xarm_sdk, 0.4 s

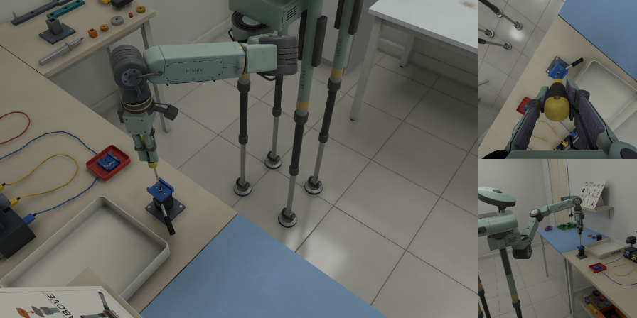R 746 98 259, 0 1 -100, 81 58 1, 31. Base. Camera 1116 716 1025, -48 -43 -76, -65 76 -1
arm.set_servo_cartesian([745.7, 98.4, 259.2, 179.6, -0.1, 125.5])
arm.set_gripper_position(217)
base.move(0.0, 0.0, 0.0)

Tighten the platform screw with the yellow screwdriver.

arm.set_servo_cartesian([745.1, 100.4, 256.2, 179.9, 0.0, 77.6])
arm.set_gripper_position(153)
